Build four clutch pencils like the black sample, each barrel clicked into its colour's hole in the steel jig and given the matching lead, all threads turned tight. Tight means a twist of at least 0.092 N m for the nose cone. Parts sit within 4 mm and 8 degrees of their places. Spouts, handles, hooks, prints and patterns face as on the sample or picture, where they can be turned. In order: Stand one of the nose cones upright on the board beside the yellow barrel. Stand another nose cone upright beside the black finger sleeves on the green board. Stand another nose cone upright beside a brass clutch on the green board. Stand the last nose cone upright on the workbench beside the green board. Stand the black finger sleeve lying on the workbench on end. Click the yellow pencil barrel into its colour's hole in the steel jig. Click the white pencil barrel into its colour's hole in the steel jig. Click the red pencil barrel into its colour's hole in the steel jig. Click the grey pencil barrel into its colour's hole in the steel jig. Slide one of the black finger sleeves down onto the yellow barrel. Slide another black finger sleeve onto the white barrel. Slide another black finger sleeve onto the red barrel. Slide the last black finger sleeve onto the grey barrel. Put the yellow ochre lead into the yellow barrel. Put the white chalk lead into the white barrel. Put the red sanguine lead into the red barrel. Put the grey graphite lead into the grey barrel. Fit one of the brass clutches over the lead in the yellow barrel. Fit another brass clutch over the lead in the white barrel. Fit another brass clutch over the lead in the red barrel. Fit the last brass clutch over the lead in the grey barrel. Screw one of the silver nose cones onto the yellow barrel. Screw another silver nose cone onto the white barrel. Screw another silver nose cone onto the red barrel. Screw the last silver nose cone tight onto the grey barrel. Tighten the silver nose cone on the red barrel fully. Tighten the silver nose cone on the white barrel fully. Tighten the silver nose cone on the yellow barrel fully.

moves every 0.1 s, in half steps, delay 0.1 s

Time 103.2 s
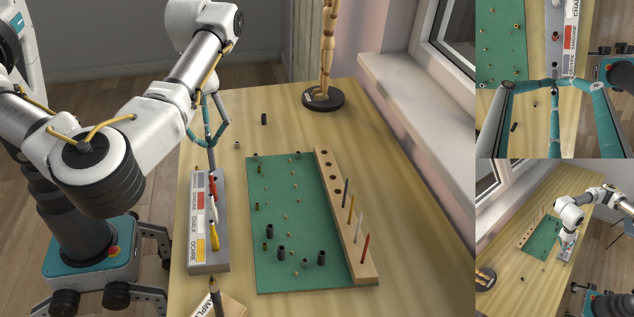C540 R474634424500600500410500543005t500491698i506504698m492505699e450578341

R499506475501516498500
R498508477500516500500
R498512486
R498516495
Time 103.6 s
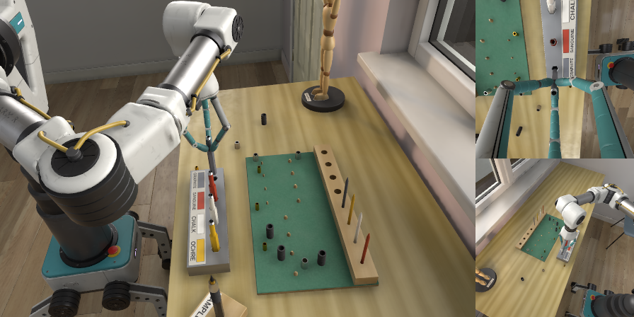C540 R475635420500600500414500550005t500491698i506504698m492505699e447578337

R498518499
R497518501
R497512501
R497506501
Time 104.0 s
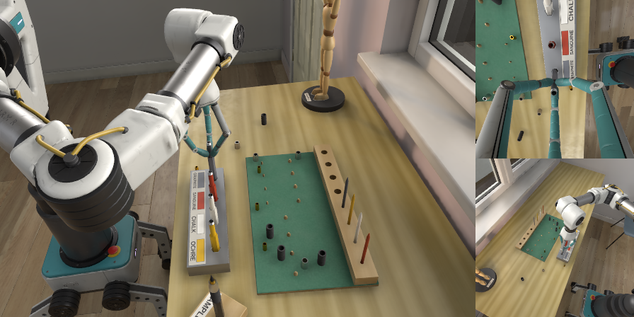C540 R475638419500600500414500552005t500491698i506504698m492505699e446580337

hold
Rt499508497i485496494
hold
hold
R497506501t499509497i484494494m519490492
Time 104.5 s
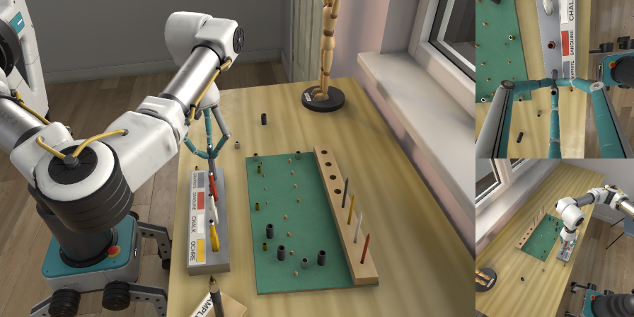C540 R475639419500600500414500551005t500491698i506505698m492505699e446580337

R497516501t499509497m519490491
R497524501t499509497
R496526500t499509497m518491492
R496528500
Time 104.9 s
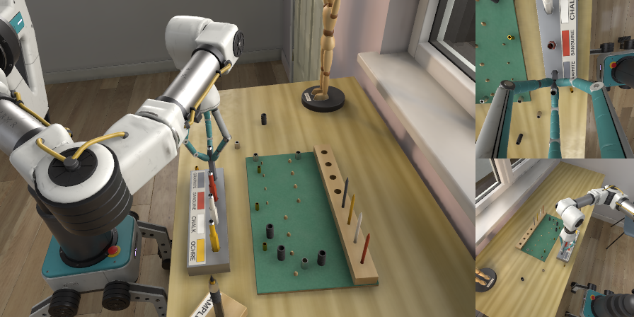C540 R475642419500600500414500551005t500490698i506505699m493505698e446581336

R497528501
R497528501t499510497i485491493
R498530499
R498528499t500511496i487489494m514491495
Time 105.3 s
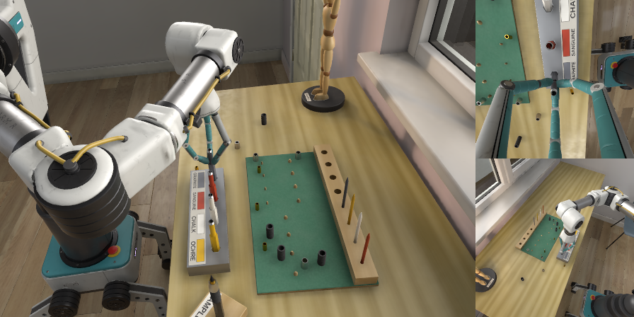C540 R474645419500600500414500551004t500490698i505506698m493505697e445582336

R498518499
hold
hold
R498510499t500506498i494494497m508495497
R498504499t500500501i500500501m501500500
